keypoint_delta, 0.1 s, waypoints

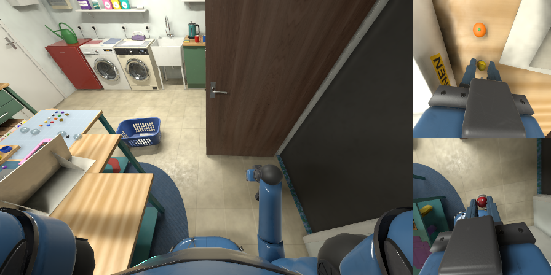R 229 665 319, 0 91 41, 100 0 0, 24. L -833 772 46, -20 98 3, 13 0 99, 29. Base. Head 0 49. Camera 1630, 0 75 66, 100 0 0

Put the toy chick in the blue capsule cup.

R499500501505500499496500499 L499500499501500496501500508 B500500500 E499500
